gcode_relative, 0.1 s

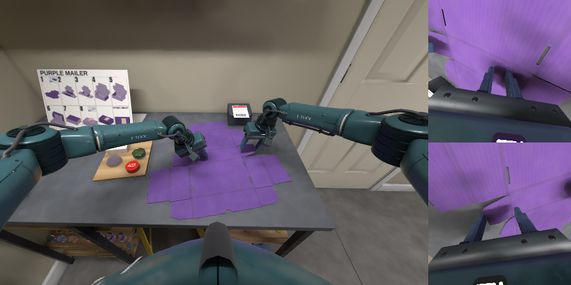R 604 -144 42, 14 22 -96, -18 96 20, 62. L 563 60 22, 24 -37 -90, -17 89 -42, 25. Base. Head 1 43. Camera 110 1 520, 73 1 -68, 2 -100 0

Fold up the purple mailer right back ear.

T1 G91 G1 X-1.4 Y4.0 Z7.7 A2.4 B0.1 C-0.3 S60.2
T2 G91 G1 X0.0 Y0.0 Z0.0 A0.0 B0.0 C0.0 S25.7
